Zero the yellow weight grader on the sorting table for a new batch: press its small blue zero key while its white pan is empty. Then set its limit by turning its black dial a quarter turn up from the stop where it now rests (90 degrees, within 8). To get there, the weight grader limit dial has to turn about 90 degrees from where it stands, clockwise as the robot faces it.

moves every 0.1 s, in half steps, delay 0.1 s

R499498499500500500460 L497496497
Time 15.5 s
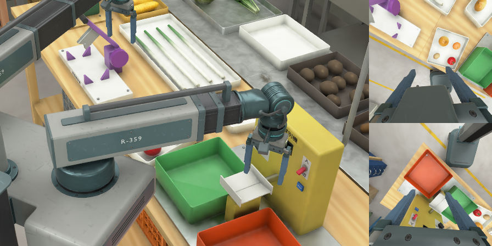C539 R558766526499600500410499543080e535703517 L455766693500600500590500457080e444703670

R501498507503500497460 L496496496
R506496523508502494460 L491496492
R514494545518502490500 L482496484500498500500
R524490572528504483460 L473496479
R531480596538508479460 L465496470500498500500
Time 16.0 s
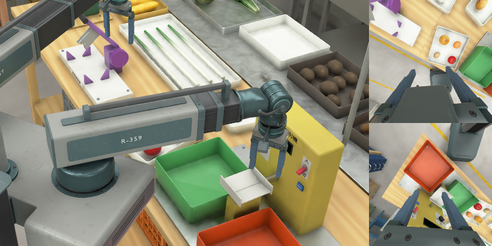C539 R562766536507599513411501545046e534703519 L451766690500600500591500458080e441703667

R536468614547510476460 L459496462500496500500
R537454622552514476469 L456496459500496500500
R537440622555518479500 L455496458500496500500
R536428614557520480500 L453498456500496500500
R534416605558522482500 L453498453500496500500
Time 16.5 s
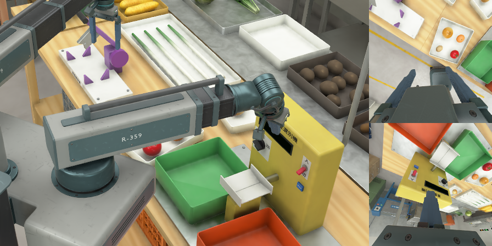C539 R571755565528582549417496555000e531703523 L441766680500600500592500461080e433703659

R530406589559524486500 L456496453500496500500
R528400579562528489500 L456496453500496500500
R528398565559530491500 L456498453500496500500
R528398548559530494500 L456498453500496500500
R527400532559530497500 L457498452500496500500
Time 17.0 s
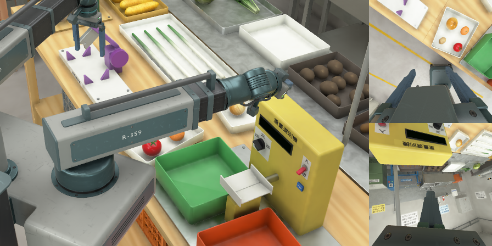C539 R580731588551544573431471566000e527703529 L429766668500600500593500465080e422703646

R525404517559532500500 L459498451500496500500
R525412503557534503500 L460498452500496500500
R525420489555536507500 L463498452500496500500
R520440483547530507500 L470498462
R514460480534522506500 L480498475500498500500
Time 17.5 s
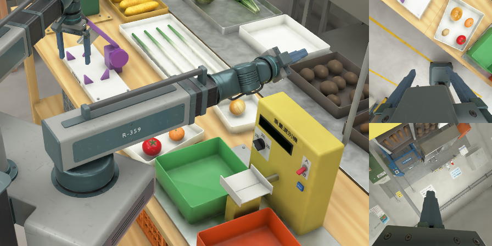C539 R588708590575507566455432559000e521703534 L418766655500600500595500468080e411703631

R510474482525516506500 L487498484
R507476484523516506500 L489498486
R507476484524516504500 L490498484
R510480473528522508500 L490498484500498500500
R510486462534528514500 L490498487
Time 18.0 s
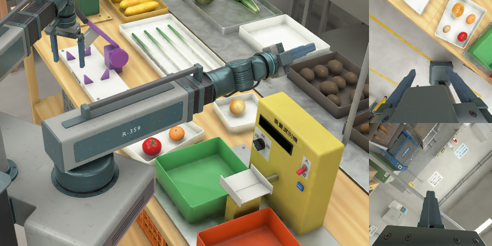C539 R591703585583499555467419548000e519703536 L416766651500600500595500469080e409703628

R508494452541534518500 L493498490
R507502442544538521500
R503516438544538524500 L499498499
R496530436544540527500
R486544438541542530500
